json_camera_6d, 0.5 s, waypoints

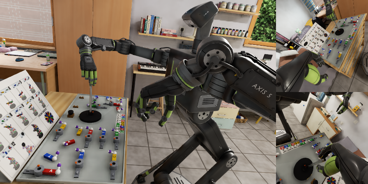R -251 -52 932, -11 92 36, 47 37 -80, 23, tips 15 28 124, 24 66 125, 6 66 125, -10 40 66, -22 39 59. L 43 72 472, -12 92 37, 88 27 -39, 31, tips 15 -24 125, 24 -70 126, 6 -70 125, -10 -40 66, -21 -39 59. Base. Camera 547, 11 -92 -37
{"right": {"position": [-0.251, -0.052, 0.932], "rotation": [0.877, -0.080, 0.473, 0.466, 0.372, -0.803], "gripper": 0.023, "thumb": [0.015, 0.028, 0.124], "index": [0.024, 0.066, 0.125], "middle": [0.006, 0.066, 0.125], "ring": [-0.010, 0.040, 0.066], "little": [-0.022, 0.039, 0.059]}, "left": {"position": [0.043, 0.072, 0.472], "rotation": [0.456, -0.283, 0.844, 0.882, 0.269, -0.387], "gripper": 0.031, "thumb": [0.015, -0.024, 0.125], "index": [0.024, -0.070, 0.126], "middle": [0.006, -0.070, 0.125], "ring": [-0.010, -0.040, 0.066], "little": [-0.021, -0.039, 0.059]}, "base": [0.000, 0.000, 0.000]}

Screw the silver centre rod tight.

{"right": {"position": [-0.250, -0.053, 0.932], "rotation": [0.881, -0.081, 0.467, 0.460, 0.381, -0.802], "gripper": 0.014, "thumb": [0.015, 0.033, 0.124], "index": [0.024, 0.062, 0.125], "middle": [0.006, 0.061, 0.125], "ring": [-0.010, 0.040, 0.066], "little": [-0.021, 0.039, 0.059]}, "left": {"position": [0.044, 0.072, 0.473], "rotation": [0.457, -0.283, 0.844, 0.882, 0.270, -0.387], "gripper": 0.031, "thumb": [0.015, -0.024, 0.125], "index": [0.024, -0.070, 0.125], "middle": [0.006, -0.071, 0.125], "ring": [-0.010, -0.040, 0.066], "little": [-0.022, -0.039, 0.058]}, "base": [0.000, 0.000, 0.000]}
